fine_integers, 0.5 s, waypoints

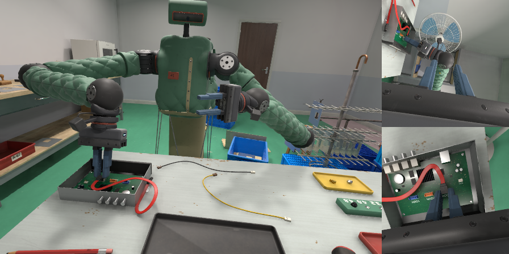R 825 -63 32, 28 2 -96, 9 -100 0, 13. L 693 181 210, 60 -80 0, 0 0 100, 33. Camera 1226 234 331, -93 -14 -33, -17 98 5
82548,-6329,3175,-30968,-1409,-4512,1281,69261,18115,21020,15122,5076,5021,3279

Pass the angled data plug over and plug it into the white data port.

82624,-6336,3186,-30900,-1418,-4370,16,69289,18046,20989,15125,5082,5022,3279
